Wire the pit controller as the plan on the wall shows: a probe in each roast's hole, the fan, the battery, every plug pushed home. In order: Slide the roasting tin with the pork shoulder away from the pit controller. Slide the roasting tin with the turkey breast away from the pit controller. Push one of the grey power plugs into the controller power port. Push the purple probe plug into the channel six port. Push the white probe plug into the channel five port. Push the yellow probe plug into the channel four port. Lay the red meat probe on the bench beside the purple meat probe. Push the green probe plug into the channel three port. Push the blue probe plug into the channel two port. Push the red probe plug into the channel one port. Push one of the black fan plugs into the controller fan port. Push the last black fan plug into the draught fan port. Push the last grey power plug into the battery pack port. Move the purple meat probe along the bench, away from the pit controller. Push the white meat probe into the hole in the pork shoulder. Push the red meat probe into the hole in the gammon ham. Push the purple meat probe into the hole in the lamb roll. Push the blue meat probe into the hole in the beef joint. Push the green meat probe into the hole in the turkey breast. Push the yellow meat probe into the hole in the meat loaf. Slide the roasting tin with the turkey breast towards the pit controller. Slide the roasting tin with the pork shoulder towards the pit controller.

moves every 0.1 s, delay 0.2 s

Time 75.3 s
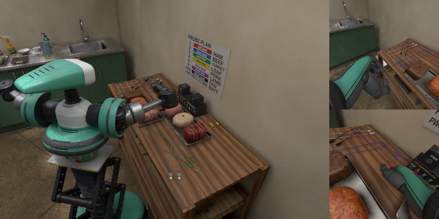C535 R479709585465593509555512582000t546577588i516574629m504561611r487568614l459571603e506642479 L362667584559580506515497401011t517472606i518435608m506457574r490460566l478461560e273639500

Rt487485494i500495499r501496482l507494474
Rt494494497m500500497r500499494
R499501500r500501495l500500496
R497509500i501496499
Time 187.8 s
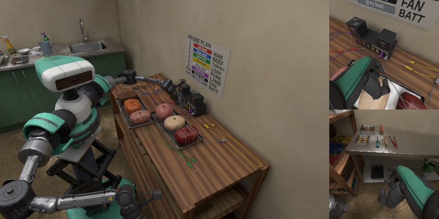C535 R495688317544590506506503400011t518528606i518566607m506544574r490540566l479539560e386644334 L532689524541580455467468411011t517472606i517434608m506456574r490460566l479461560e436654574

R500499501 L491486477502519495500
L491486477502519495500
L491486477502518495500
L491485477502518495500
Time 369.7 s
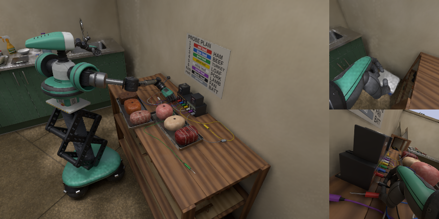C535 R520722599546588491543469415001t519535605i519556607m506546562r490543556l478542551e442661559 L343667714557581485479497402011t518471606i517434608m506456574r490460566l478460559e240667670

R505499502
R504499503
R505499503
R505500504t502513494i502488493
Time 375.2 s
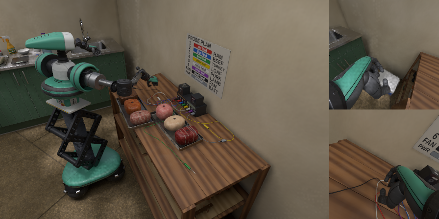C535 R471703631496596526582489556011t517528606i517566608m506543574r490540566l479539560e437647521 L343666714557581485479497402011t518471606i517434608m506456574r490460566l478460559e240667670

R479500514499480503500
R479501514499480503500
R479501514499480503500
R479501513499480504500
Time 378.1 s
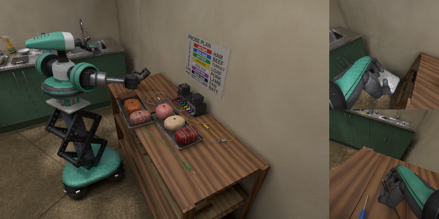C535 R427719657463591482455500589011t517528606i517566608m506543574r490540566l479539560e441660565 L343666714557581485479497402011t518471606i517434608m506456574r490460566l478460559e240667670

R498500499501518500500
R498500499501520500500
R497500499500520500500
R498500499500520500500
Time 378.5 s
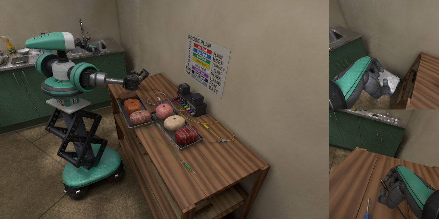C535 R426720657460591490476500597011t517528606i517566608m506543574r490540566l479539560e442659556 L343666714557581485479497402011t518471606i517434608m506456574r490460566l478460559e240667670

R497501499500520500500
R498500499500520500500
R497500499500520500500e501489488
R497500499500520500500
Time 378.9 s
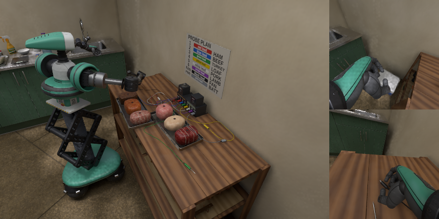C535 R425720657459591502504500600011t517528606i517566608m506543574r490540566l479539560e443656550 L343666714557581485479497402011t518471606i517434608m506456574r490460566l478460559e240667670

R496500499501520500500
R497501499500517500500
R498500500500512500500
R499500500500507500500
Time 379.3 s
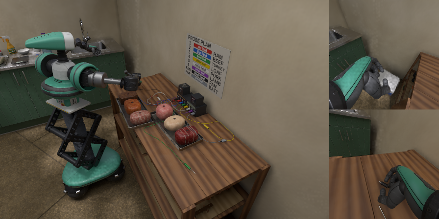C535 R424720657462591513531499595011t517528606i517566608m506543574r490540566l479539560e443653546 L343666714557581485479497402011t518471606i517434608m506456574r490460566l478460559e240667670

hold
hold
hold
R505507504
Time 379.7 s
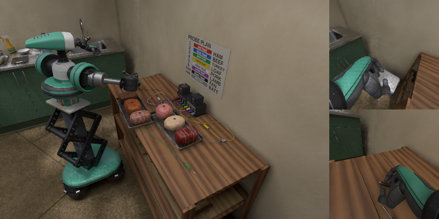C535 R424720658463591516539500592011t517528606i517566608m506543574r490540566l479539560e443653545 L343666714557581485479497402011t518471606i517434608m506456574r490460566l478460559e240667670

R509513508499499500500
R509516508
R506514505
R504513502
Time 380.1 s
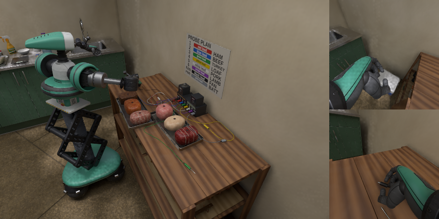C535 R426724660463591515539500592011t517528606i517566608m506543574r490540566l479539560e443655549 L343666714557581485479497402011t518471606i517434608m506456574r490460566l478460559e240667670

R501510501
R500506500
hold
hold
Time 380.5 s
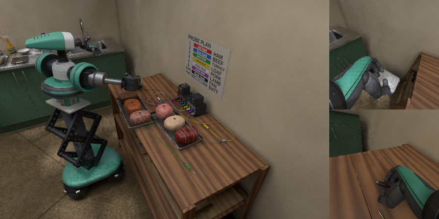C535 R427728661463591516539500592011t518528606i518565607m506543574r490540566l479539560e443656550 L343666714557581485479497402011t518471606i517434608m506456574r490460566l478460559e240667669

Rt499502501i500498501
Rt499504501i500496501
hold
Rt499504500i500495500
Ri501495500
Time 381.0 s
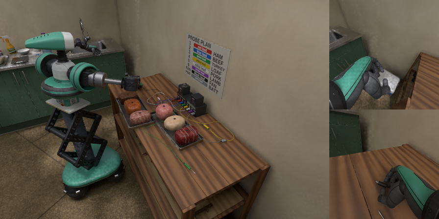C535 R427728661463591516539500592007t518531606i518563608m506543574r490540566l479539560e443656550 L343666714557581485479497402011t518471606i517434608m506456574r490460566l478460559e240667669

Ri501495500
Rt499502501i500496501
Rt500499500i499500500
Rt500508496i501492495m500500499r500500498l500500499
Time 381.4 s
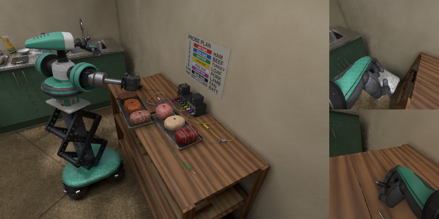C535 R427728661463591516539500592003t518533606i519558608m507543574r490540566l479539560e443656550 L343666714557581485479497402011t518471606i517434608m506456574r490460566l478460559e240667670

Rt502517490i504484489m500500497r500500497l500500497
R500503499t503523486i505479485l501500497
R500498499t502521488i504480487m500500497r500500497
R500492499t503522487i505479486m500500497r500500497l501501498
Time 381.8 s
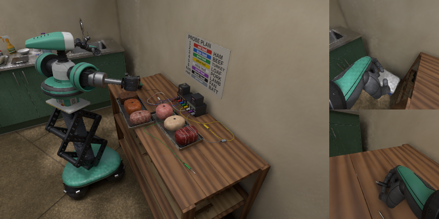C535 R427728661463591516539500592000t518535604i519557606m507543572r490540563l479539557e443656550 L343666714557581485479497402011t518471606i517434608m506456574r490460566l478460559e240667670

R500484499t502520488i504480487m500500497l501501498
R500477500t501517490i503483489m500500497r500500497l500500498
R500476500t501512493i503487492m500500497l500500498
R500479500t501509495i502490494m500500497r500501497l500500498
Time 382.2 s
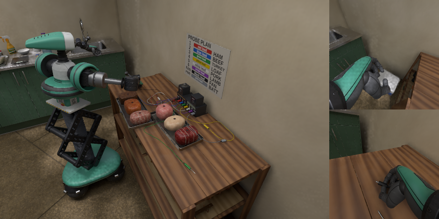C535 R427723661463592515539500592000t518536605i519557607m507543568r490540561l479540555e443655549 L343666714557581485479497402011t518471606i517434608m506456574r490460566l478460559e240667670

R500488500t501509495m500500497r500501497l500501498
R499495500m500500497l500501498
R499500500500500501500
Rm500501499r500501499l500501499
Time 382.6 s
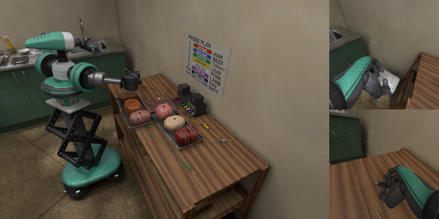C535 R427717661463592515539500592000t518535606i521557607m507543564r490541557l479541552e443653548 L343666714557581485479497402011t518471606i517434608m506456574r490460566l478460559e240667670

R500500500
R501498499500501500500
R505494495500505500500m500501499r499502499
R509489490500510500500
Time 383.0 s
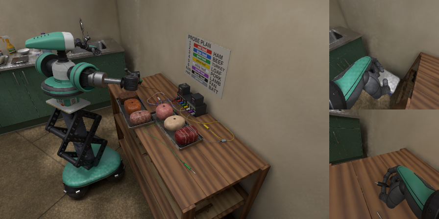C535 R427717661462591516539501592001t518535606i521557607m507544563r490542556l478542551e443653547 L343666714557581485479497402011t518471606i517434608m506456574r490460566l478460559e240667670

R514483485499515500500
R517479482499518500500
R519478481499520500500t502512494i500489493
R519479480499521500500t502514492i500486491
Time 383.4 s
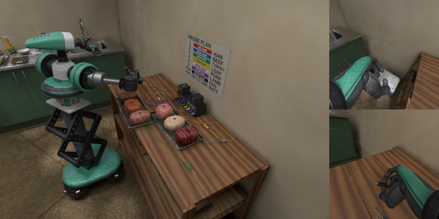C535 R433711655466591522556501583001t518535606i521557607m507545562r490543556l478542551e442651540 L343666714557581485479497402011t518471606i517434608m506456574r490460566l478460559e240667670

R519479480499521500500t503517490i499484490
R520480480499520500500t505519488i498484489
R520481480499520500500t505521486i502481487
R520483480499520500500t504523484i504480484
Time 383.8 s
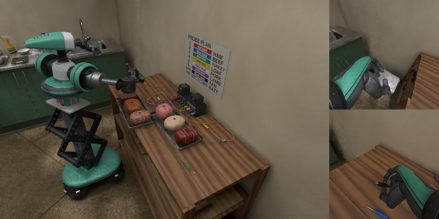C535 R441703648474592530578502563001t518535606i519556607m507545562r490543556l478542551e441649532 L343666714557581485479497402011t518471606i517434608m506456574r490460566l478460559e240667670

R521484479499521500500t503523485i505480485
R522485478498520500500
R522486478498520500500
R522488478499520500500
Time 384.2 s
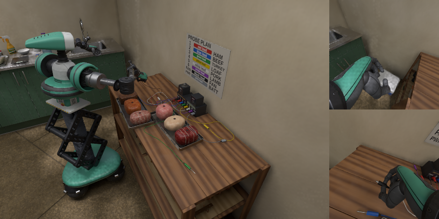C535 R450696639483592535592502538000t519536605i519556607m507545562r490543556l478542551e439647526 L343666714557581485479497402011t518471606i517434608m506456574r490460566l478460559e240667670

R523490478499521499500
R523491477499521499500
R523493477499520500500
R524496477499520500500
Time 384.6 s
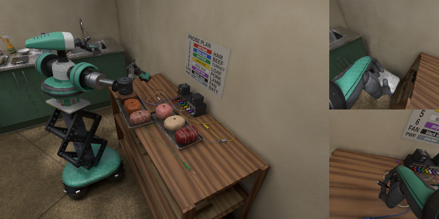C535 R460691630494592538599502510000t519536605i519556607m507545562r490543556l478542551e438646523 L343666714557581485479497402011t518471606i517434608m506456574r490460566l478460559e240667670

R525498477498521500500t503521486i505481486
R524499477498521500500t502517490i504484489l500500499
R524500477499520500500t502519488i504482487
R524500477499520500500
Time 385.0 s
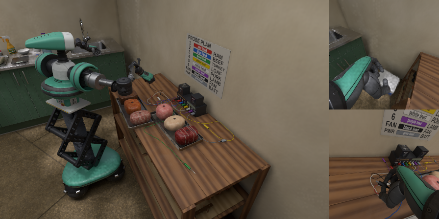C535 R470690621505593537598502481000t519536605i519556607m507545562r490543556l478542551e437646522 L343666714557581485479497402011t518471606i517434608m506456574r490460566l478460559e240667670

R524500477499521500500t502515492i503486491m500501499r500501499l500501499
R524500477499521500500t501511494i502489493
R524501477499521499500t501510495i502491494
R524501478498520499500i501490494m500500501r500499500l501500501
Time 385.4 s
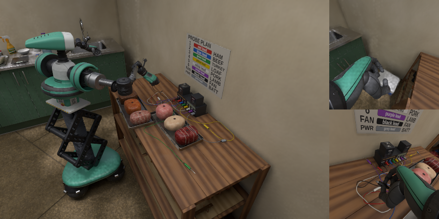C535 R480690611515593533589502454001t519535606i519556608m507546562r490544555l477543550e437646522 L343666714557581485479497402011t518471606i517434608m506456574r490460566l478460559e240667670

R524501478498520500500m500499501l501499501
R525501477499521500500
R525501477499521500500
R525502477499521500500e504498508
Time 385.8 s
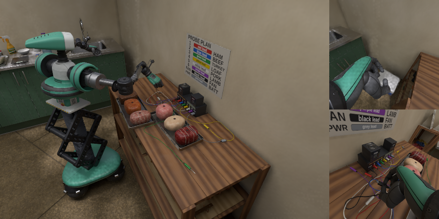C535 R491691601524594526572501430001t519535606i519556607m507545562r490543555l478542550e438646524 L343666714557581485479497402011t518471606i517434608m506456574r490460566l478460559e240667670

R524502478499520500500e504498509
R525502478499520499500e504498511
R525508479499517499500
R525512481499512499500
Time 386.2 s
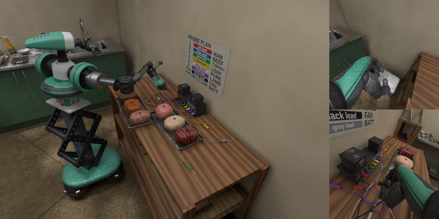C535 R501692592530594517549500413001t519535606i519556607m507545562r490543555l478542550e440646528 L343667714557581485479497402011t518471606i517434608m506456574r490460566l478460559e240667670

R520518486499506500500t502513493i503488493
R514519493t502515491i503486491
R506512498t502518489i504484489
R502504500t502517490
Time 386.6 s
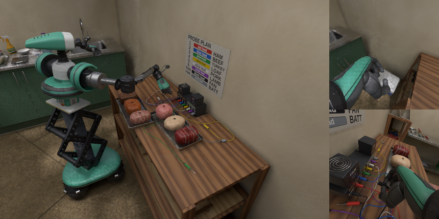C535 R510699586531594513539499408001t519535606i519556607m507545562r490543555l478542550e441647531 L343666714557581485479497402011t518471606i517434608m506456574r490460566l478460559e240667670

Rt501512494i503488493m500500499r500501500
Rt501510495i502491494
hold
Rm500500501
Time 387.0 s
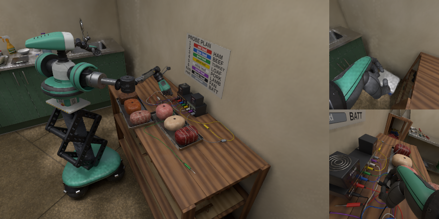C535 R510700586532594513539499408001t519535606i519556607m507545562r490544555l478542550e441647531 L343666714557581485479497402011t518471606i517434608m506456574r490460566l478460559e240667670

R504500502500499500500
R512499506501497500500
R519499510501495500500
R522499512500494500500
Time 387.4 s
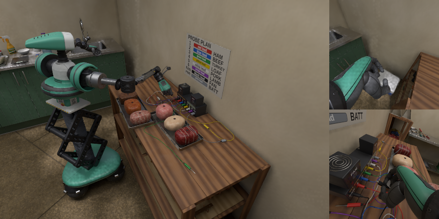C535 R512700587531594514541500409001t519535605i519557607m507545563r490544555l478542550e441647532 L343666714557581485479497402011t518471606i517434608m506456574r490460566l478460559e240667670

R522499512500494499500t501512494i503488493r500499500
R520499511500494499500t501515492i503486491
R515499508500495500500t502517490i504484489
Rt502519488i504482487
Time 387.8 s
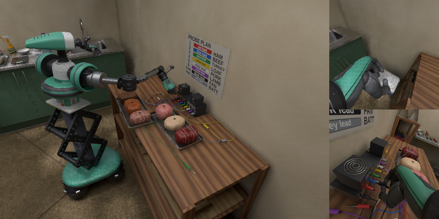C535 R521700592530594516548500412001t519535605i519556607m507545563r490543556l478542550e442648539 L343666714557581485479497402011t518471606i517434608m506456574r490460566l478460559e240667670

hold
R500499500501500499500t501515492i503486491m500501499r500501499
Rt500510495i502490494l500501499
Rt500509495m500500499l500501500
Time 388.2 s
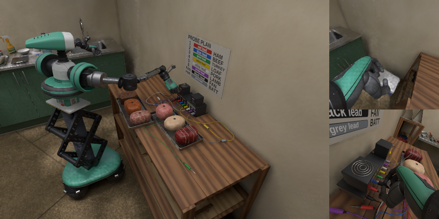C535 R523699593530594517550500413000t519535605i519557607m507545562r490543555l478542550e443648540 L343666714557581485479497402011t518471606i517434608m506456574r490460566l478460559e240667670

R500501500
R501502501500501500500
R502502502499502500500
R503501503
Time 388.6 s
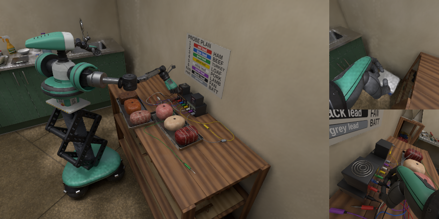C535 R523700593530594517550500413001t519535605i519557607m507545562r490544555l478543550e443648540 L343666714557581485479497402011t518471606i517434608m506456574r490460566l478460559e240667670

R504500502
R504500502
R504499502
R504497503
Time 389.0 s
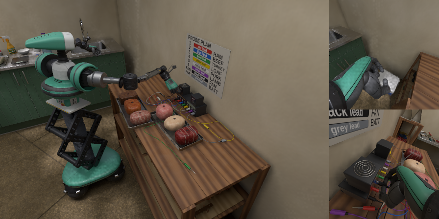C535 R525700594530594516548500412001t519535605i519557607m507545561r490544555l478543550e443649543 L343666714557581485479497402011t518471606i517434608m506456574r490460566l478460559e240667670

R505497504m500500501r500499501l501499501
R505497505t501512494i502488493
R504498506t502515492i503485490
R504498507t503517490i503483488
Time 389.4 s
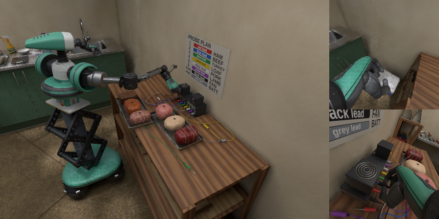C535 R526700595530594516548499412001t517535605i519557607m507545562r490543556l478542551e443649545 L343666714557581485479497402011t518471606i517434608m506456574r490460566l478460559e240667670

R504499508t504519489i504481487
R504500508t504521487i505479485
R504501508t504522486i505478483
R505502506
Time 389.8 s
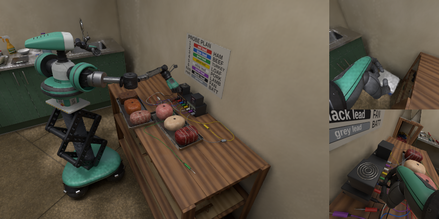C535 R526699595530594516548499412000t517536605i518557608m507545562r490543556l478542551e443649547 L343666714557581485479497402011t518471606i517434608m506456574r490460566l478460559e240667670

R505501504
R504499503
R505498503
R504498504
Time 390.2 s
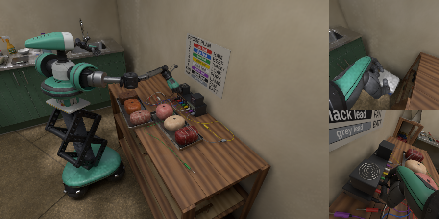C535 R527700596530594516548499412000t517536605i518557608m507545562r490543556l478542551e443649547 L343666714557581485479497402011t518471606i517434608m506456574r490460566l478460559e240667670

hold
R503499505
R502500504
R501500501
R500500500
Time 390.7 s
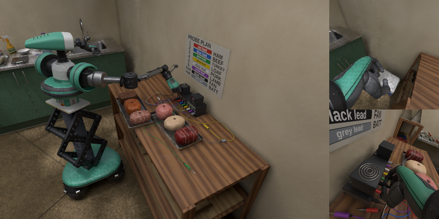C535 R527699596530594516548499412000t517536605i518557608m507545562r490543556l478542551e443649547 L343666714557581485479497402011t518471606i517434608m506456574r490460566l478460559e240667670

hold
hold
hold
Rt502512494i502487493
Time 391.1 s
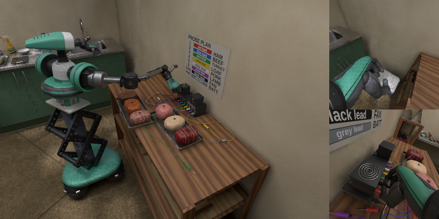C535 R527699596530594516548500412000t517536605i519557608m507545562r490543556l478542551e443649546 L343666714557581485479497402011t518471606i517434608m506456574r490460566l478460559e240667670

R500499501t499500500i500499500
R499494500t500499500i499500500
R499487500t499498500i496501499
R497477499t500498499i499502499e500490495
R496467498t500497499i499504499m500500501
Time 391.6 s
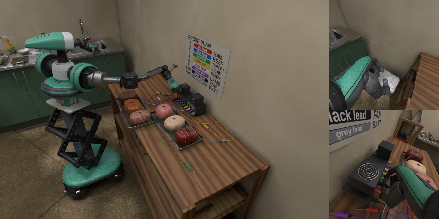C535 R527698595530594516548500412002t517535606i519558609m507545562r490543556l478542551e443648545 L343666714557581485479497402011t518471606i517434608m506456574r490460566l478460559e240667670

R496457497t500494502i499507500m500499505r500498504l501498503
R497453498t500496501m500499506r500499504l501498505
R499458500t500497501m500500506r500498507l501498505
R500469500m500500506l500499502
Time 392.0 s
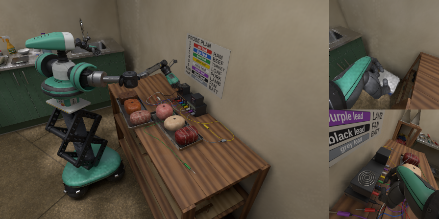C535 R525684595530594516548500413009t517530606i518564608m507545565r490542558l479540553e443644544 L343666714557581485479497402011t518471606i517434608m506456574r490460566l478460559e240667670

R500484500m500499505r500499505l500500502
R500494500m500499504r500500502l500500502
Rr500500502
Rl500500502
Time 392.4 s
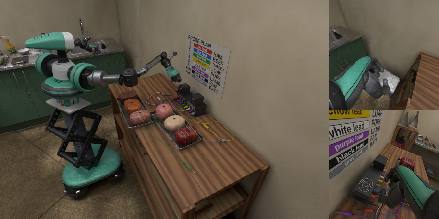C535 R525673595530594516549500413011t517528606i517566608m507544573r490540565l479539557e443642545 L343666714557581485479497402011t518471606i517434608m506456574r490460566l478460559e240667670

hold
B499499501
B496496503
B492491504
B489487506
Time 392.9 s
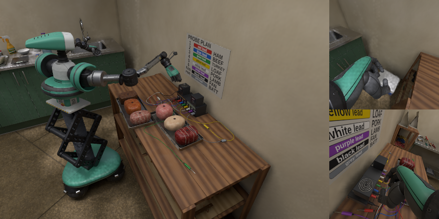C535 R525673595530594516549499413011t517528607i517566608m507543574r490540566l479539559e443642544 L343667714557581485480497402011t518471606i517434608m506456574r490460566l478460559e240667669

B486484507
B483480509
B480476510
B478473512
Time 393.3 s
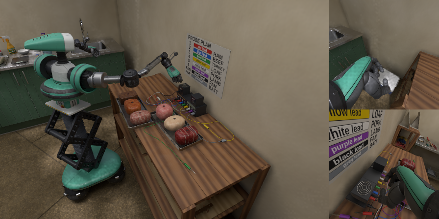C535 R527673591530594517550499414011t517528607i517566608m507543574r490540566l479539559e446642539 L343667706557581486481497402011t518471606i517434608m506456574r490460566l478460559e241667659

B475471513
B473468515
B471465516
B469463517
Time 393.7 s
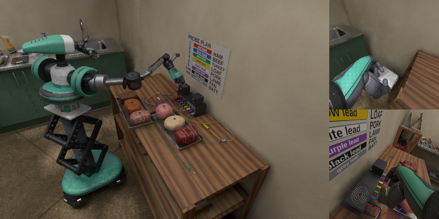C535 R532673584529594518553499416011t517528607i517566608m507543574r490540566l479539559e452642529 L343667693558581488485497401011t518471606i517434608m506456574r490460566l478460559e242667642

B467461517
B465459518
B464457519
B463456520
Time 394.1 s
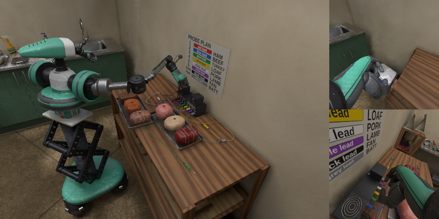C535 R537673575528594519558499418011t517528607i517566608m507543574r490540566l479539559e461642516 L344667674558581491490497401011t518471606i517434608m506456574r490460566l478460559e246667619

B463455520
B463455520
B463455520
B463456520
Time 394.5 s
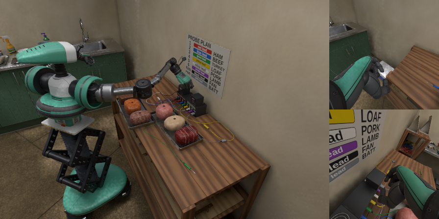C535 R545673565527594521562499422011t517528607i517566608m507543574r490540566l479539559e472642502 L346666653559581495496497400011t518471606i517434608m506456574r490460566l478460559e251667592

B463456520
B464457519
B465458519
B467460518
